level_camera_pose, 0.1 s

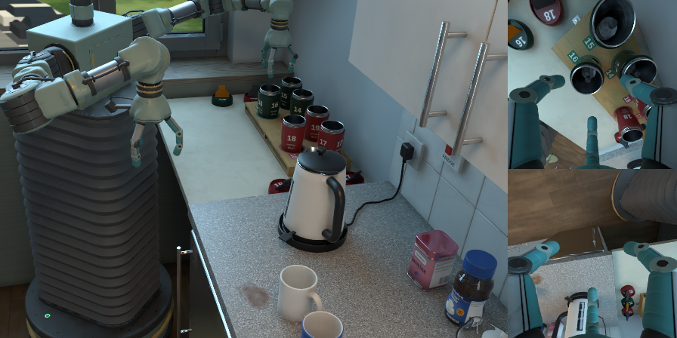R -203 703 1252, 0 100 0, 40 0 92, 105, tips 0 -62 147, 52 30 147, -52 30 147. L 126 760 1995, 0 100 0, 98 0 18, 92, tips 0 55 147, 46 -27 147, -46 -27 147. Base. Camera 1827, 3 51 86, 100 -6 0
R449676563500600500540500592105t500500500i500500500m500500500 L532690749500600500598500518092t500500500i500500500m500500500 B500500500

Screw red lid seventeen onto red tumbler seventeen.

R449676563500600500540500592098t500504500i494496499m506496499 L540690750500600500576500565096t500501500i502499500m498499500
